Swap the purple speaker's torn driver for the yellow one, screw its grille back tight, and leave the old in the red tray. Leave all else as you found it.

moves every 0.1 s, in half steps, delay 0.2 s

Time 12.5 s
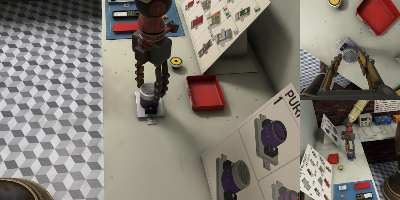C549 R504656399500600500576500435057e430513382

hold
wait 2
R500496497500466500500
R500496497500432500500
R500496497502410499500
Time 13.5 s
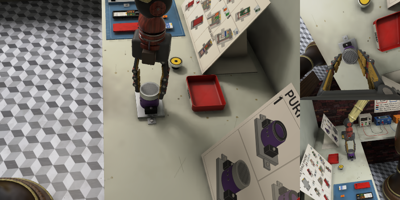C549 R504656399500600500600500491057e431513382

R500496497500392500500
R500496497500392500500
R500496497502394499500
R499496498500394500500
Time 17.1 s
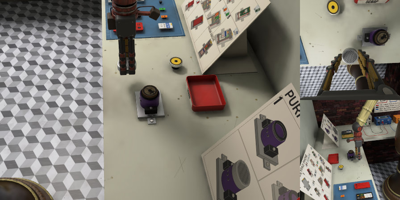C549 R486657426500600499512499401057e422508398

R498534497
R498516497
hold
hold
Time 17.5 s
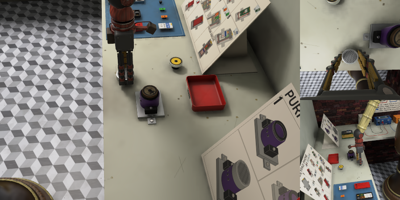C549 R485669427500600500513500401057e425517400

R497498500500500500513
hold
hold
hold
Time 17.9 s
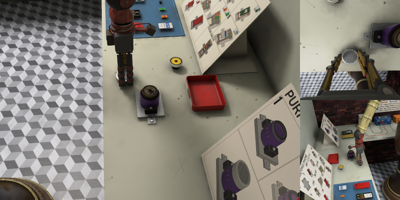C549 R485670427500600500513500401057e425517401

hold
R498494497
hold
hold
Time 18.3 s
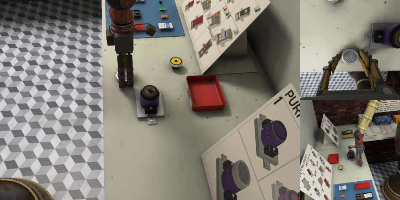C549 R484670428500600500513500401070e425517401

hold
R499468498
R500436497
R506414488500502500500
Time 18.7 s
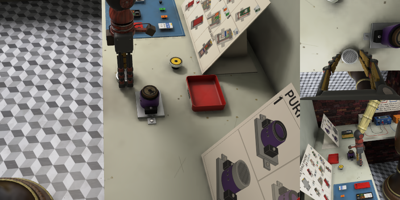C549 R484670427500600500513500401070e425517400

R512414473500506500490
R531432452500510500500
R545456434501514502500
R552478424500516503500
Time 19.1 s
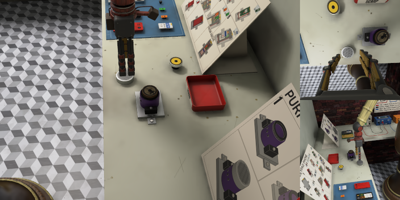C549 R487653424501600500510500400070e421506397

R552488421500516500500
R547492427499514498500
R537492438499512498500
R527500453499508498500
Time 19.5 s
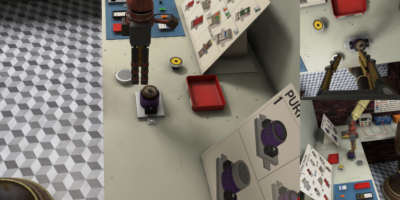C549 R497649410500600501500501400062e425505387

R517510469499506498500
R506510485
Re496534498
R499496498
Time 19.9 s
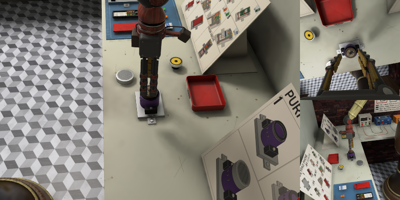C549 R504650399500600501493501400060e429508382

hold
R498498497
R498510497
R498520497500500500482
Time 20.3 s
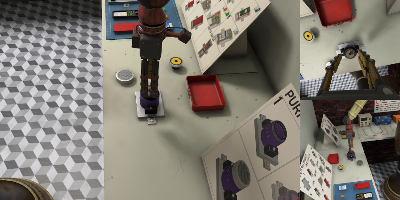C549 R504651399500600500492500400060e429509382

R499522498
R499518498
hold
hold
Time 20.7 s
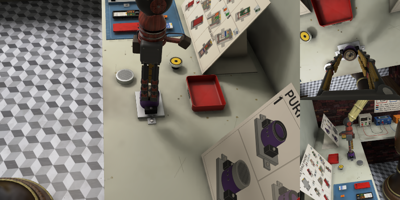C549 R504655399500600500492500400060e430512382

hold
R496496498500500500494
hold
R499496498500500500492
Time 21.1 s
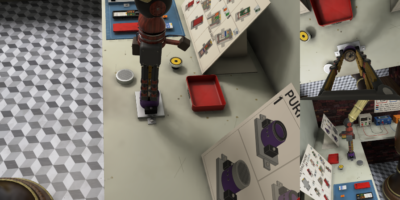C549 R504656399500600500492500400043e431513382

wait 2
R496496498500500500504
hold
R499496498
hold
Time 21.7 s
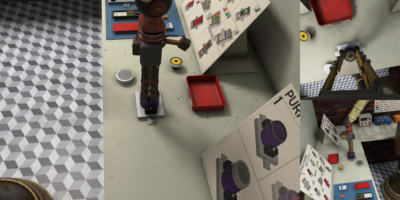C549 R504656399500600500492500400043e431513382

hold
hold
Re492522499
Re492522499
R496496498
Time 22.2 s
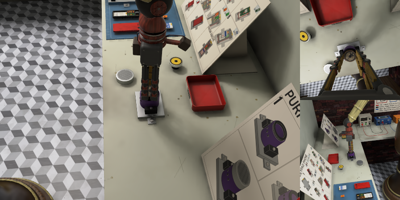C549 R504656399500600500492500400043e431513382

hold
hold
R500462500500500497500
R506432501501500494500
